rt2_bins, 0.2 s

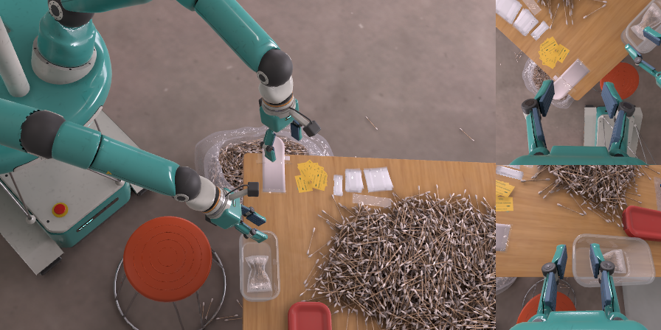R 734 169 83, 63 41 -66, 70 -66 26, 34. L 653 313 194, 31 -1 -95, -3 -100 0, 70. Camera 966 -267 1394, -25 36 -90, 70 70 9

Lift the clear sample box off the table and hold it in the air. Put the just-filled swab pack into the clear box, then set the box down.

0 121 115 145 128 128 128 164 128 128 128 128 128 128 69
